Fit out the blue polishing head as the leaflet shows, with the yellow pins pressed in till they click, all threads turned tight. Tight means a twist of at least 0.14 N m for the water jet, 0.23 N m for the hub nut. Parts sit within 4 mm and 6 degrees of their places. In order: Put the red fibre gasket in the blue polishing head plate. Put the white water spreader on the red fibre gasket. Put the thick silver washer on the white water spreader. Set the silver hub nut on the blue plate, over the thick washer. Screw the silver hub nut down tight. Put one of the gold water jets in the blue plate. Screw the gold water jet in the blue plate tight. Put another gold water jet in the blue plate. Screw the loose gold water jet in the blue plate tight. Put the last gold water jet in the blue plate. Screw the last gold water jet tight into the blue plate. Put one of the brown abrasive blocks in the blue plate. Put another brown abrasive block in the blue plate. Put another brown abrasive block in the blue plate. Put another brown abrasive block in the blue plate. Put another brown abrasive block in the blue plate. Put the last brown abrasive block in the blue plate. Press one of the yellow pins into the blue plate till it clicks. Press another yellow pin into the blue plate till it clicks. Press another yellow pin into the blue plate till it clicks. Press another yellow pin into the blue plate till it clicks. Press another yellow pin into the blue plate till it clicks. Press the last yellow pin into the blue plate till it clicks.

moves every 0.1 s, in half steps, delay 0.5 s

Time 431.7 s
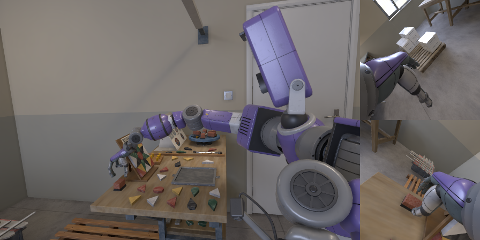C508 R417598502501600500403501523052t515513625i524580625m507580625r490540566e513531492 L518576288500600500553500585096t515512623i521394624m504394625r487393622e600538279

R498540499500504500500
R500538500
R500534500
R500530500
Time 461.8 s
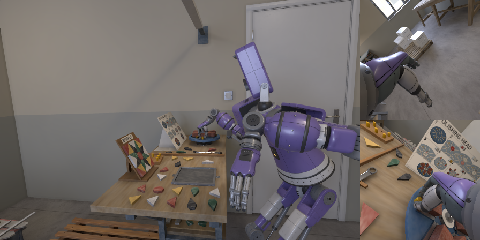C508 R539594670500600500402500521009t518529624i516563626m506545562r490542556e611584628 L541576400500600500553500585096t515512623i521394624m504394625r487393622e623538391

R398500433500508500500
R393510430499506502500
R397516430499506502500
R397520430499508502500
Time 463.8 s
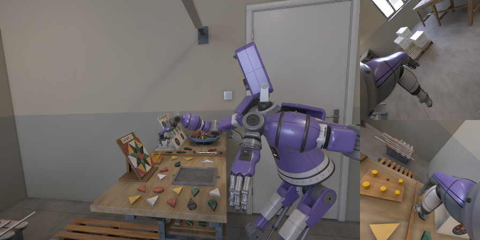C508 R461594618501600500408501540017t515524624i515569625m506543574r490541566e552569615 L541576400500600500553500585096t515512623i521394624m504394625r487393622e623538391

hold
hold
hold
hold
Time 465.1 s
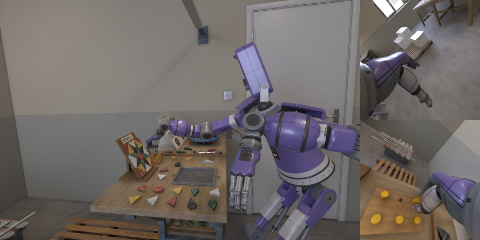C508 R445606609500600500410500543017t515524624i515569625m506543574r490541566e542569602 L541576400500600500553500585096t515512623i521394624m504394625r487393622e623538391

hold
Ri500496500
Rt500503500i500495500
Rt500503500
Rt500503500i500495500
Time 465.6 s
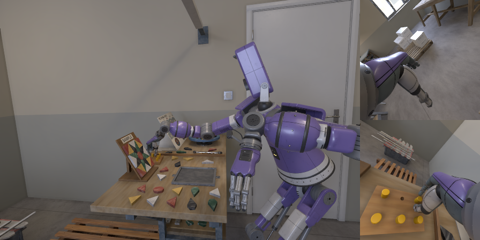C508 R445607609500600500410500543016t515525624i515568625m506543574r490541566e542569602 L541576400500600500553500585096t515512623i521394624m504394625r487393622e623538391

Rt500503500i501495500
Rt500503500i501495500
Rt500499500i500499500
Rt500506499i500494498m500500499r500500499
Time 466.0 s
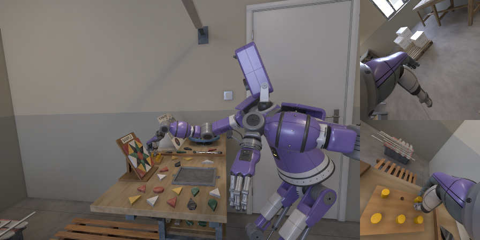C508 R445607609500600500410500543009t515529624i515563625m506544574r490541566e542569602 L541576400500600500553500585096t515512623i521394624m504394625r487393622e623538391

Rt501513496i502488495m500500497r500500497
Rt502517495i503484494
Rm500500497r500500497
Rt501516495i502484494m500500497r500500497
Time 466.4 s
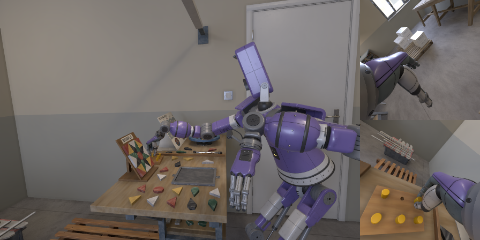C508 R445606609500600500410500543006t515531624i516559626m506544574r490541566e542569602 L541576400500600500553500585096t515512623i521394624m504394625r487393622e623538391

Rm500500497
Rm500500497r500500497
hold
R500498500m500500497r500501497
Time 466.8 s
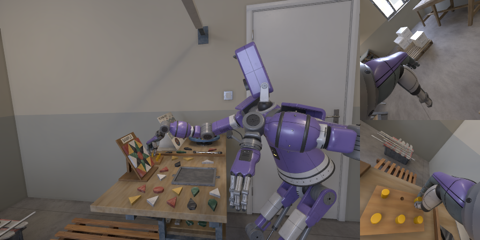C508 R445606609500600500410500543003t515532624i516558625m507544571r490541562e542569602 L541576400500600500553500585096t515512623i521394624m504394625r487393622e623538391

R500492500
R500486500m500500497r500501498
R500480500
R502468501
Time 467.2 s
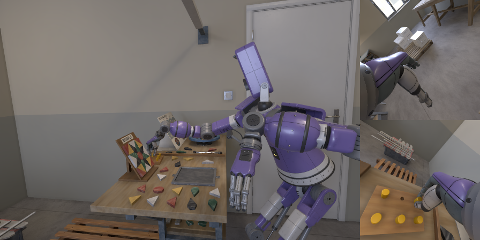C508 R445607609500600500410500543004t515532624i516558625m507544567r490541559e542569602 L541576400500600500553500585096t515512623i521394624m504394625r487393622e623538391

R505450503498502499500t502517494m500501499r500501499
R526442516498506499500
R557446533500512500500
R585460553500520500500e560508571
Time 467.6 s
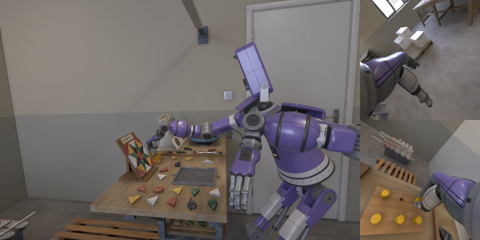C508 R445604609500600500410500543004t515532624i516558625m507544564r490542556e541569602 L541576400500600500553500585096t515512623i521394624m504394625r487393622e623538391

R598470562500524500500e572504578
R603478563500524497500
R607478563500524497500
R604478564498524499500
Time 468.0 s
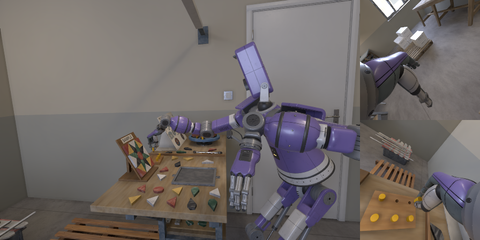C508 R450593612500600500412500547004t515533624i516558625m507545563r490543555e544567608 L541576399500600500553500585096t515512623i521394624m504394625r487393622e623538391

R605478567498524499500
R601480571500524497500
R593478576500524497500
R579476582500524497500
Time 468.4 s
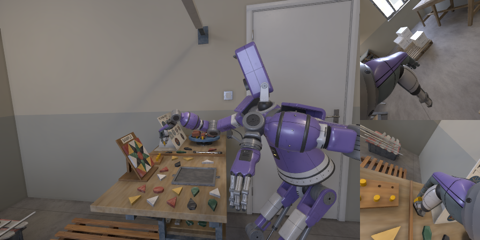C508 R471588625500600500421499561004t515533624i516558625m507545563r490543555e560567623 L541576400500600500553500585096t515512623i521394624m504394625r487393622e623538391

R566476593498524499500
R557478606500526500500
R551482615501528498500
R544486614501528498500
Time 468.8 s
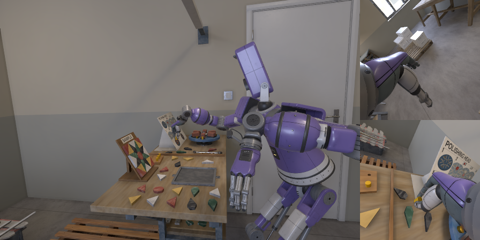C508 R492583640500600500433500574004t515533624i516558625m507545563r490543555e579560636 L541576400500600500553500585096t515512623i521394624m504394625r487393622e623538391

R539492618501528498500
R535502613501526498500
R535514603501526498500
R532530579502520501500
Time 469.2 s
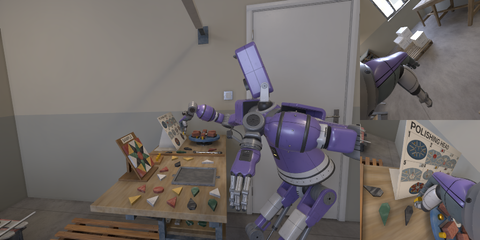C508 R504578661499600500447500585004t515533624i516558625m507545563r490543555e587560638 L541576400500600500553500585096t515512623i521394624m504394625r487393622e623538391

R527546548
R521556522503504500500
R516552509
R510536502
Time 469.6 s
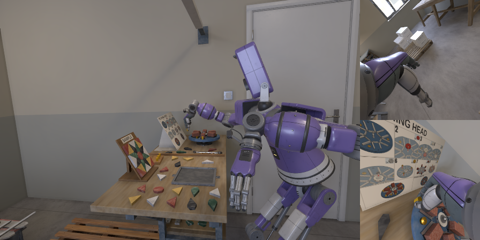C508 R512578684500600499464501593004t515533624i516558625m507545563r490543555e587557639 L541576400500600500553500585096t515512623i521394624m504394625r487393622e623538391

hold
hold
R500500500
hold
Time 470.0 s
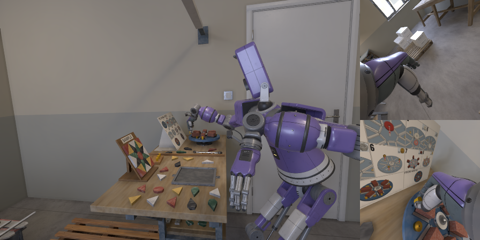C508 R516588691500600500469500595004t515533624i516558625m507545563r490543555e589564637 L541576400500600500553500585096t515512623i521394624m504394625r487393622e623538391

hold
R501502498
R503504500
R502508501
R500512500
R500514500
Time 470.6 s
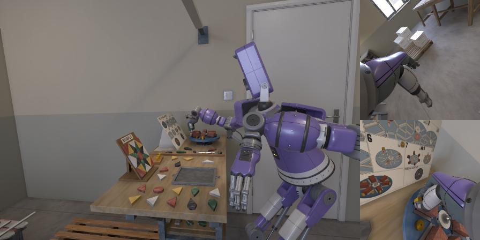C508 R517590691500600500469500595004t515533624i516558625m507545563r490543555e590565637 L541576400500600500553500585096t515512623i521394624m504394625r487393622e623538391

R500512500
Rt503516495
R500506500498500499500
R500506500
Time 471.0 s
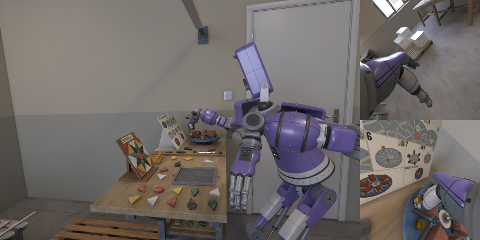C508 R517592691500600500469500595004t515533624i516558625m507545563r490543555e590566636 L541576400500600500553500585096t515512623i521394624m504394625r487393622e623538391

hold
R501508498
R501514498
R501518498
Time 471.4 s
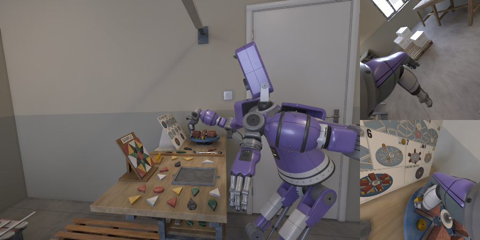C508 R517593691500600500469500595004t516533624i516558625m507545563r490543555e590567636 L541576399500600500553500585096t515512623i521394624m504394625r487393622e623538391

R504520498t502517494i503483493
R504520498
R502522497
R501524498
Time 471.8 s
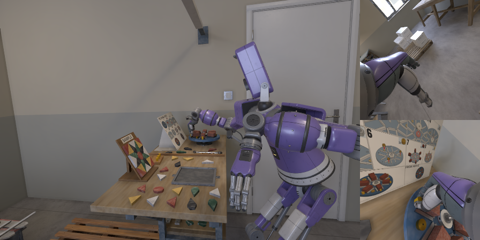C508 R517593691500600500469500595004t516533624i516558625m507545563r490543555e590567636 L541576399500600500553500585096t515512623i521394624m504394625r487393622e623538391

R501526498
R504526498
R504528498
hold
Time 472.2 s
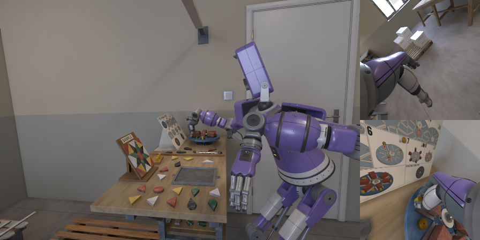C508 R518594690499600501469499595003t516533624i516558625m507545563r490543555e591568636 L541576399500600500553500585096t515512623i521394624m504394625r487393622e623538391

Rt500516495i503482493
hold
hold
R501530498t501519493i504479491
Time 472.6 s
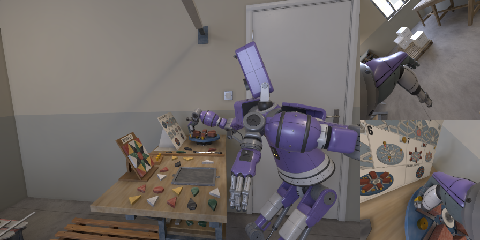C508 R518594690499600501469499595003t516534623i516558625m507545563r490543555e591568636 L541576399500600500553500585096t515512623i521394624m504394625r487393622e623538391

R502532497t501520493i504478491
R504530498
R504530498
R502534497
R502536497t501519493
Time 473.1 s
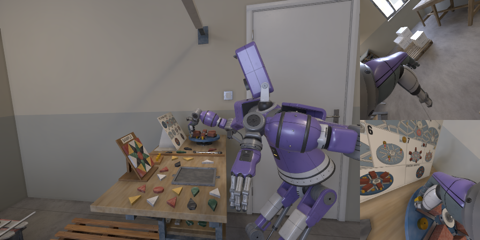C508 R518594690499600501469499595003t516533623i516558625m507545563r490543555e591569636 L541577399500600500553500585096t515512623i521394624m504394625r487393622e623538391

hold
R504538498
hold
R502538497
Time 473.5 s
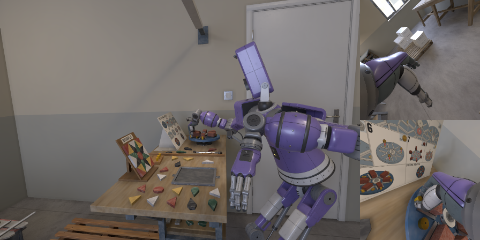C508 R518595690499600501469498595003t516534623i517559625m507545563r490543555e591569636 L541576399500600500553500585096t515512623i521394624m504394625r487393622e623538391

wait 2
R501518498t501511497i501487496
R500500500t500501500i500499500
R499498502t500499500i500500499
R500498500t500499500i500501500
Rt500499500i500502500
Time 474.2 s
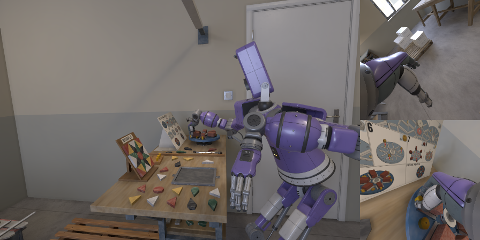C508 R518596690499600502469498595002t516535623i517559625m507545563r490543555e591569635 L541577399500600500553500585096t515512623i521394624m504394625r487393622e623538391

R500494500t500498500i500502500
R500474500t500493500i500508500m500499504r500499503
R500450497i499507500m500498507r500499505
R488434482500494500500t500496501m500498507r500499506
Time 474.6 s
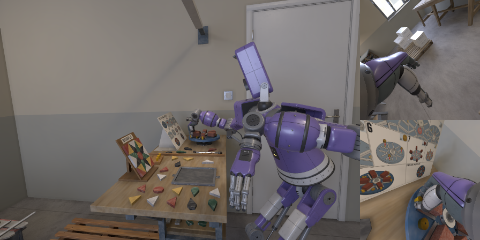C508 R518595690500600500469500595006t516532624i517561625m507545563r490543555e591568636 L541576400500600500553500585096t515512623i521394624m504394625r487393622e623538391

R476436461500488500500t500498501m499500506r500499506
R458460431500480500500i499500500m499501504r500499505
R444488406500472500500i499500500m500500502
R436504393500468500500m500500502r500499502
